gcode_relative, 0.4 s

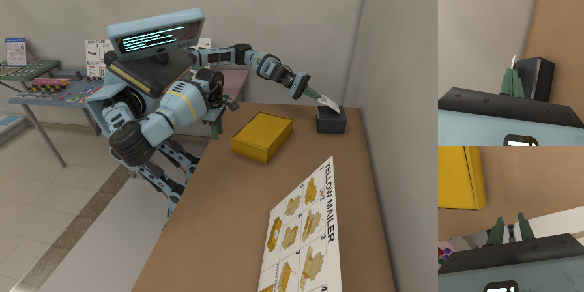R 451 -193 172, 0 0 -100, 1 -100 0, 30. L 763 184 147, 88 -38 -29, -34 -6 -94, 0. Base. Camera 799 -885 720, -36 70 -62, 92 37 -12

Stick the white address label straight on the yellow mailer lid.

T2 G91 G1 X0.5 Y-1.3 Z-0.9 A0.0 B0.0 C0.0 S0.4
